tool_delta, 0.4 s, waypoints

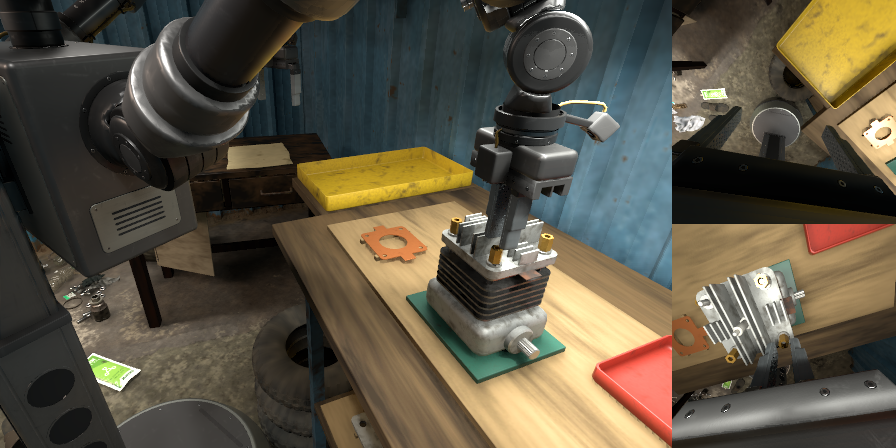R 206 245 421, 0 100 0, 28 0 -96, 19. L -147 195 1023, 0 100 0, 79 0 -61, 110. Camera 1297, 0 48 88, 100 0 0

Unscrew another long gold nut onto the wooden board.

R499500519500500535500 L500499500500500500500
